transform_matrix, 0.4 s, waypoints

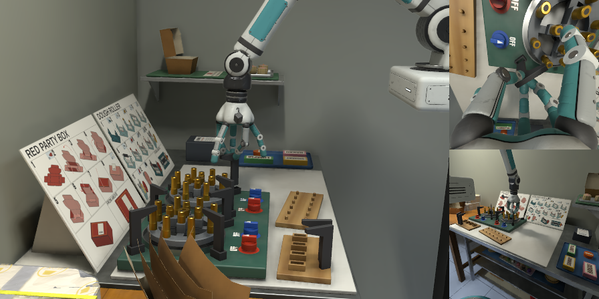R 601 10 158, 3 4 -100, 70 -72 -1, 6, tips 0 -11 146, 89 -29 145, 6 9 146, -6 9 146, -89 -29 145. Base. Camera 497 1464 525, 9 -97 -24, -100 -9 2
matrix: 0.716 0.698 0.032 0.601 0.697 -0.716 0.039 0.010 0.050 -0.006 -0.999 0.158; gripper: 0.006; thumb: 0.000 -0.011 0.146; index: 0.089 -0.029 0.145; middle: 0.006 0.009 0.146; ring: -0.006 0.009 0.146; little: -0.089 -0.029 0.145
base: 0.000 0.000 0.000

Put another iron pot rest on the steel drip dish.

matrix: 0.715 0.699 0.032 0.601 0.698 -0.715 0.039 0.010 0.050 -0.006 -0.999 0.157; gripper: 0.000; thumb: 0.000 0.008 0.132; index: 0.090 -0.029 0.145; middle: -0.004 -0.006 0.134; ring: 0.003 -0.006 0.135; little: -0.090 -0.029 0.145
